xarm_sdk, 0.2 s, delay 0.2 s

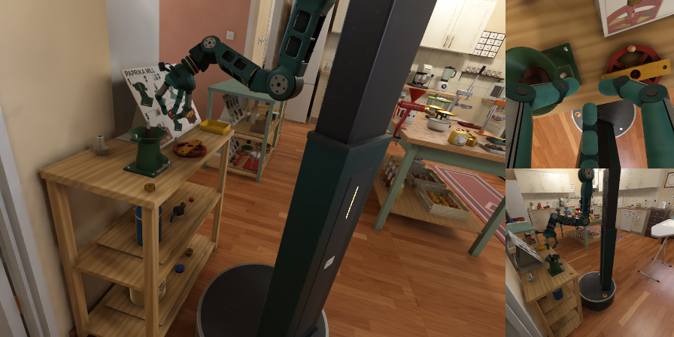R 419 198 169, 19 14 -97, -19 -97 -18, 27, tips 0 -23 150, 18 10 149, -19 11 150. Base. Camera -400 632 438, 62 -66 -43, -67 -73 15
arm.set_servo_cartesian([419.3, 197.9, 168.8, -169.7, -9.0, -12.9])
arm.set_gripper_position(155)
arm.move_thumb(0.0, -23.2, 150.0)
arm.move_index(17.7, 10.2, 149.3)
arm.move_middle(-18.8, 10.8, 149.5)
base.move(0.0, 0.0, 0.0)

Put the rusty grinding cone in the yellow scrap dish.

arm.set_servo_cartesian([391.7, 269.8, 189.2, -161.8, -3.7, -27.2])
arm.set_gripper_position(190)
arm.move_thumb(0.0, -26.0, 152.4)
arm.move_index(22.7, 13.4, 152.1)
arm.move_middle(-22.4, 12.8, 152.0)
base.move(0.1, 0.0, 0.0)
